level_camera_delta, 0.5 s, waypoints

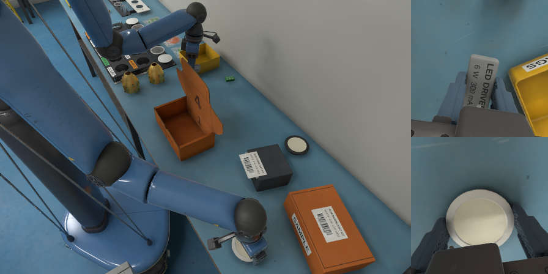R 118 759 240, 12 99 7, 49 0 -87, 87. L -58 679 941, -12 99 -2, 7 3 100, 36. Base. Camera 1578, 0 77 64, 100 0 0

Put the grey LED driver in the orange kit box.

R500500500500500500497 L429485471505571501497 B500500500
